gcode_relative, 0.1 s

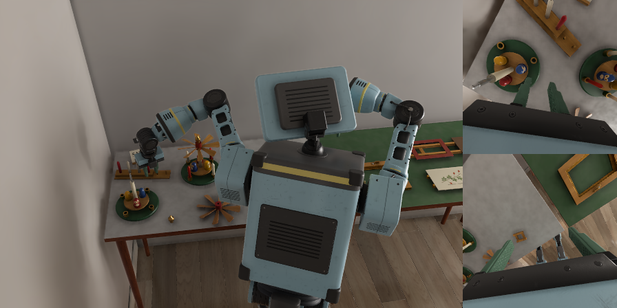R 449 0 316, 0 0 -100, 0 -100 0, 110. L 172 679 157, 11 13 -99, 73 -69 -1, 34. Base. Camera -1053 -118 1462, 72 25 -65, 31 -95 -3

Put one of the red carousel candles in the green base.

T2 G91 G1 X20.8 Y13.0 Z-2.0 A-1.1 B0.8 C0.7 S34.0
